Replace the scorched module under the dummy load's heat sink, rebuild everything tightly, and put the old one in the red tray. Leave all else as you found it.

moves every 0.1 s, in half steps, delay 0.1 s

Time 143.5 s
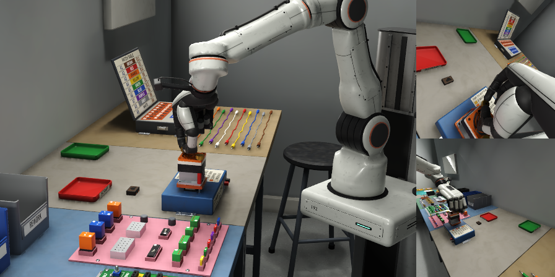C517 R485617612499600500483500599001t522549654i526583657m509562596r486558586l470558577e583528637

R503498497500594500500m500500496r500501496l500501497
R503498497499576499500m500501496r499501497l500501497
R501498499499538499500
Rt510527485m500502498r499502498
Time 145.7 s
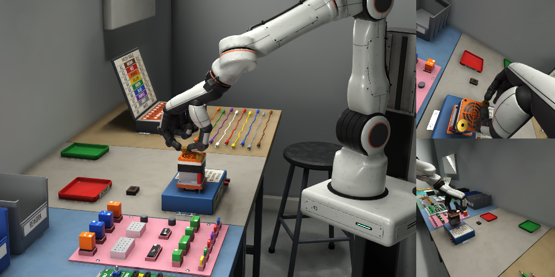C517 R484617613500600500412500548006t524546655i525586657m509561606r486557594l470556584e602524650

R501500499499550501500t503528485i505474483m500499495r500500496l501501496
R503498500500578500500t504526487m500500495r500500496l501501496
R503498500501592499500t505527486i504474484m500500495r500500496l501501496
R503500500501596499500m500500496r500501496
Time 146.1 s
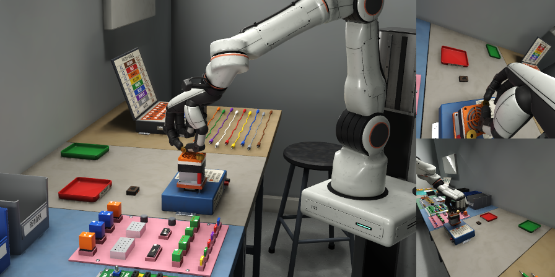C517 R484617613499600499442500581001t521549654i527583656m509561599r486557589l470557580e594525645

R504500498501594499500t509527485i504474484m500500496r500501496l500501497
R503500497503594497500m500500496r500501496l500501497
R501502496500596497500t512528484m500500496r500501496l500501497
R498502496500590497500m500500496r500501496l500501497
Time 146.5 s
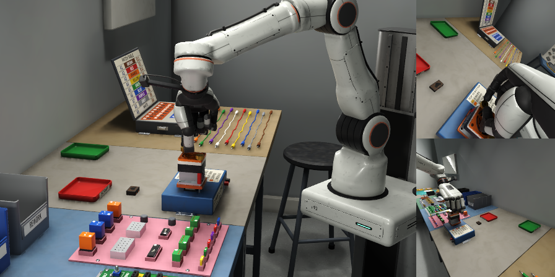C517 R485617612499600500511500599001t516550654i526582655m509561594r486558583l470558575e576531633

R496502496500556497500
R494504497500520497500t515528483i504476486m500502498r499502498l500501498
Rt513526484i505476485m500502498
hold
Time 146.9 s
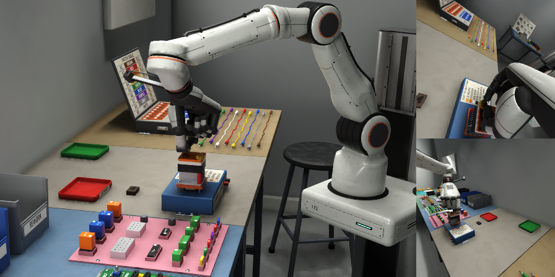C517 R486617612499600500544500590000t516551654i527582655m509563590r486560580l469559572e565537629

R494504500499498499500t510521488i503480489r500501499
R496502499t505508496i502492496r500501500
R496500499t501500500i501500500m500499501r500499500
Rt501498500i501501500
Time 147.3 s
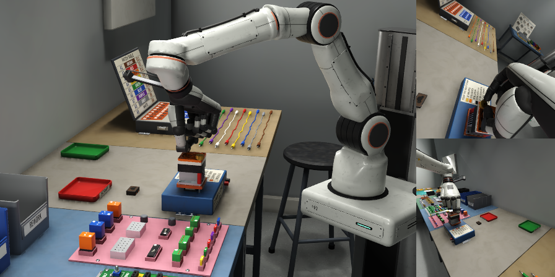C517 R486617612499600500545500589000t515551654i527582655m509563589r486560580l469559572e565537629

R494498500t500497500i500502500
Rt500496500i500501500
R499496501i500501500
R501484501t503492500i499508500m500499505r500500504l500500503
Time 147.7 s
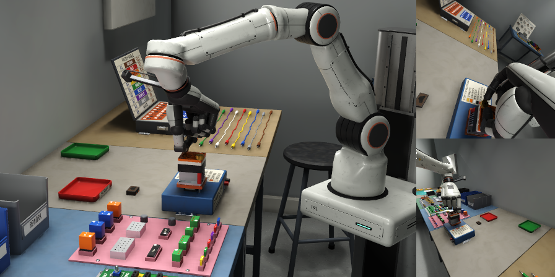C517 R485616612500600500544500590004t515548654i527585655m509562590r486559580l469559572e564538629

R499472501t505488501i497515501m500499508r500499505l500498504
R475476509500494500500t506489501i498512501m500500509r500498510l501497508
R447494519500490500500i498505501m500500509l501498504
R429522524500486500500t503497500m500500507r500499506
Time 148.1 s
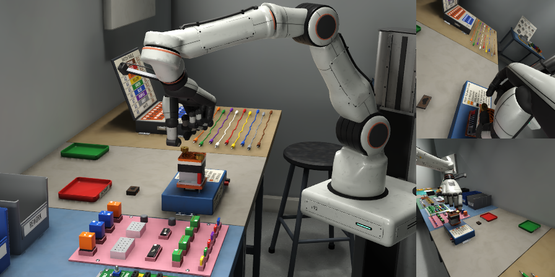C517 R481612613500600500541500591022t521536655i524599656m509562599r486557588l469557578e563538629

R422544528500484500500r500500503l500500502
R423560527500484500500t501500500r500500503l500500504
R425566526499482501500m500500501l500500502
R433568522499482504500l501500502
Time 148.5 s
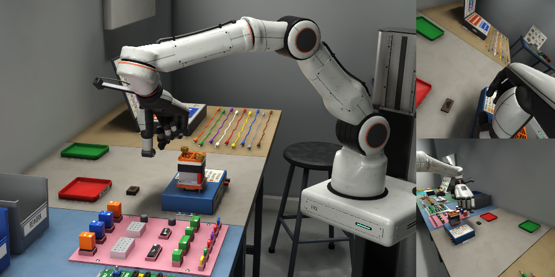C517 R464623618502600500531499595024t523534655i524598656m509561605r486557593l469556582e553546628

R439566522499482504500l501500502
R452550516499486504500
R469532510500492503500l500499502
R486514503
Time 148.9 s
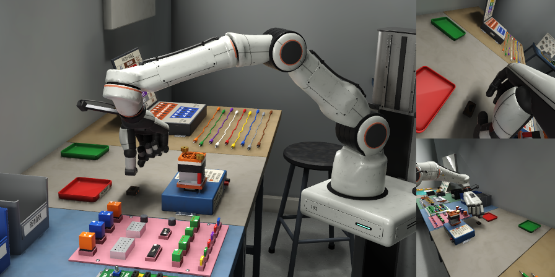C517 R452635623501600500520500598023t523535655i524598656m509561605r486557593l470556584e545554627

hold
R501498501
hold
hold
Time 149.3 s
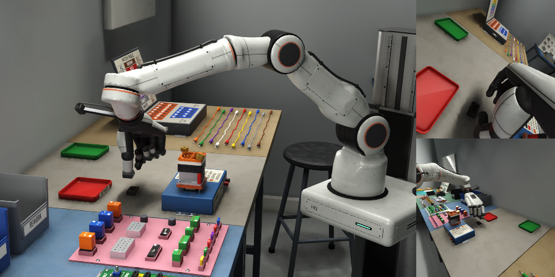C517 R451637623501600500520500598023t523535655i524598656m509561605r486557594l469555585e544555627

R499508501
R494524500499500501500
R490542502
R489552503
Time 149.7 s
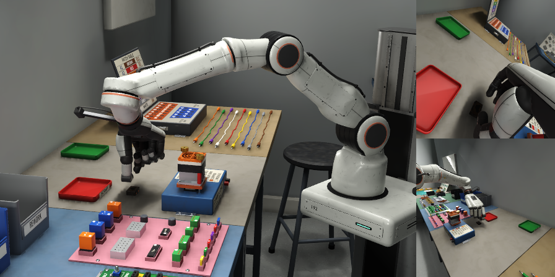C517 R450640623500600500520500598023t523535655i524598656m509561605r486557594l469555585e543556627

R493544502
R500526500
R501510501
hold
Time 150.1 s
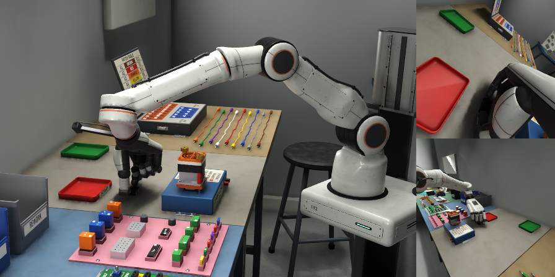C517 R448649623500600500520500598023t523535655i524598656m509561605r486557594l469555585e540560626

hold
R503500500t501503500i500498500
Rt501506500i501495500
hold
Ri501495500
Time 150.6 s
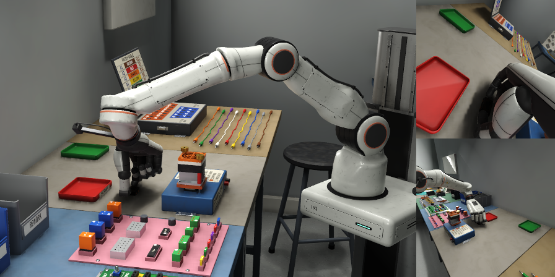C517 R448649623500600500520500598020t524537655i524596657m509561605r486557594l469555585e540560626

Rt500499499i500499499
Rt500501498i500496498m500500497r500501498l501500498
Rt501505497i501494497m500499495r500500496l501501496
Rt501506498r500500496
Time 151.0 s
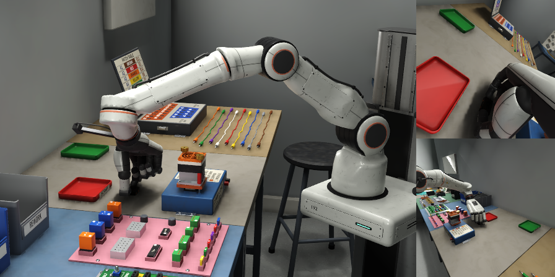C517 R448649623500600500520500598018t524538655i524594656m509561604r486557593l470555584e540560626

Rt501507498i501493498m500500495r500500496l501501496
Rm500500495r500500496l501501496
R501496501r500500496
R501484501t500508498m500500496r500501496l500501497
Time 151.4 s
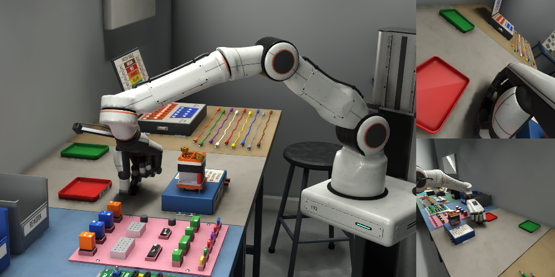C517 R448649623500600500520500598016t524539654i524592656m509561598r486557588l470557579e540559626

R499466501m500500496r500501496l500501497
R489444500500496500500
R477434498500490500500m500501497r499501497l500501497
R467452497500478500500
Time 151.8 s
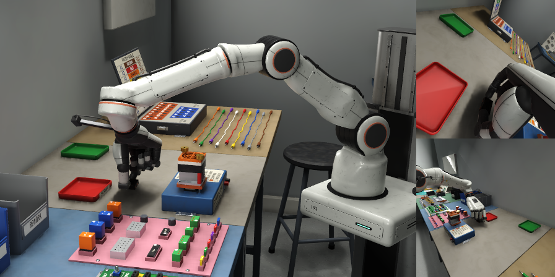C517 R447643623500600500518500598016t524539655i524592656m509561593r486558583l470558575e541559627

R460480499500468500500m500502498r499502498l500501498
R452494499501464501500
R448500498500464503500t501508497m500502498r500502499
R446502496499464501500
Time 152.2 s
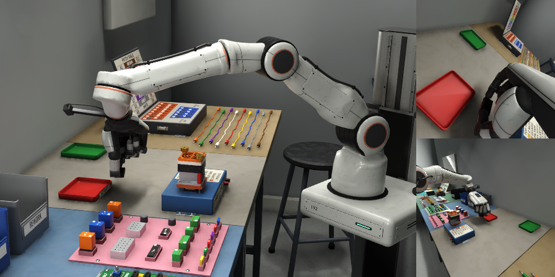C517 R438636623500600500497500600017t524539655i524592656m509563590r486560580l469559573e540560627

R445502498499464501500
R448502498500464503500
R450502498499464504500
R456508495499466504500
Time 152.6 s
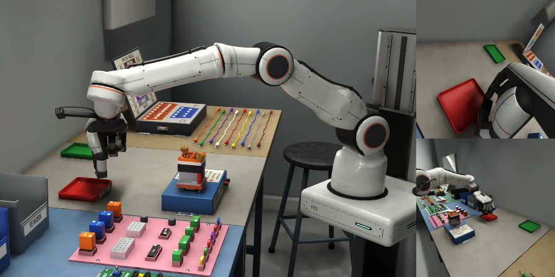C517 R426637622501600500470500595017t524539655i524592656m509564589r486561580l469559573e537563627

R462514497500470503500
R472534498499482501500
R483550501
R494548500
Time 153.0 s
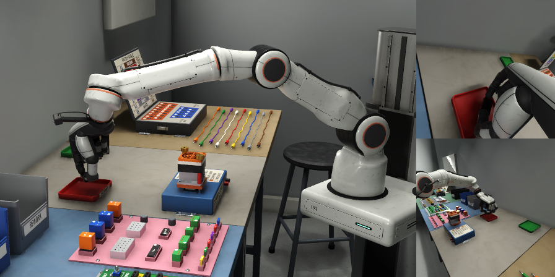C517 R417641622501600500451500587017t524539655i524592656m509564589r486561580l469559573e535566628

R500528500
R503512500
hold
hold
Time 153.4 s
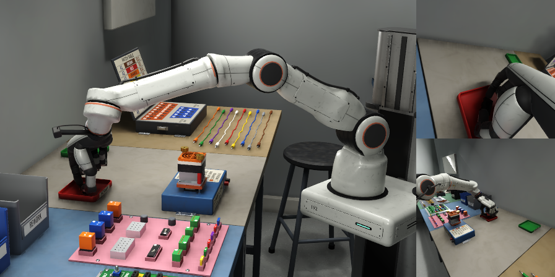C517 R416648622500600500451500587017t524539654i524593656m509564589r486561580l469559573e534567628

R501502499t501503499i501496499
R503500500t500500501i500499500
R503500500t500499500i500501500
R503496500t500498500i500502500
R503484500t500497500i500503500
R504464501t500499500i500501500m500499502r500499501l500499501
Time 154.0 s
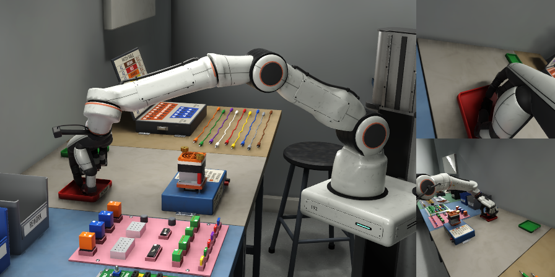C517 R416648622500600500451500587019t524538654i524594657m509564589r486561580l469559573e534567628

R514438502t499495500i499505500m500499508r500499502l501497504
R526420505t496491508i497510507m500497511r500498509l501497508
R543416510t495491511i498510510m500498510r500500507l500499506
R554426512i498507508m500500508r500499504l500499503
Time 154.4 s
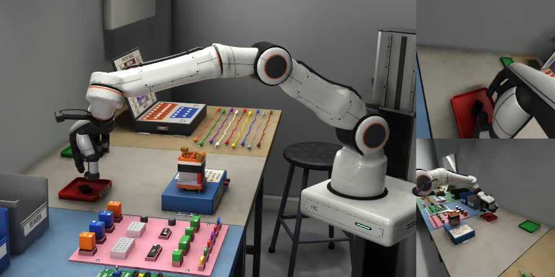C517 R419636622500600499451500587027t522533656i523600659m509562596r486559584l469556577e538561629

R547446511t499498503r500500503l501500502
R531466507t500499501m500501503l501500502
R516486504r500500503l501500502
R506494503t502499500r500500503l500500503
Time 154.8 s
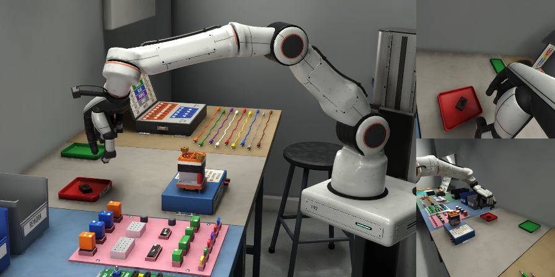C517 R428624624499600499451500587036t519527665i521607667m509562604r486558590l470556581e547550632

Rt502499500
Rm500500501r500499502
hold
hold
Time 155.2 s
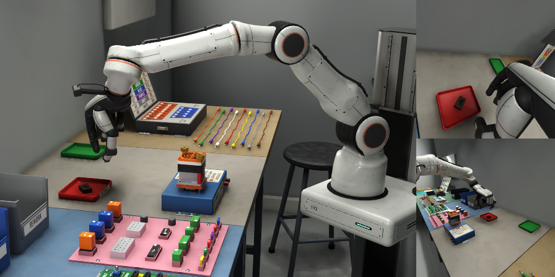C517 R429623624500600500451500587037t521526665i521607667m509562605r486558593l469556584e547550632

hold
hold
hold
hold
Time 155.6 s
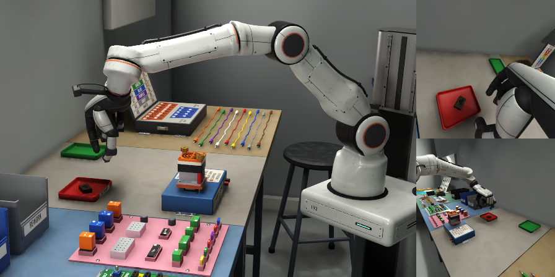C517 R429623624500600500451500587037t521526666i521607667m509562606r486557593l469556584e547550632

hold
hold
hold
hold
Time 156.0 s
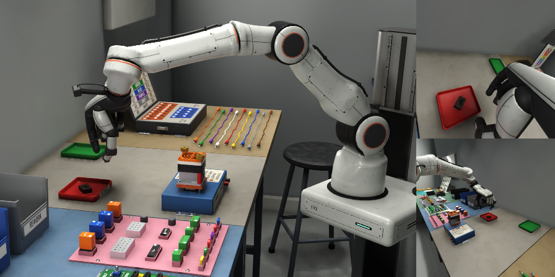C517 R429623624500600500451500587037t521526665i521607667m509562606r486557593l469556584e547550632

done
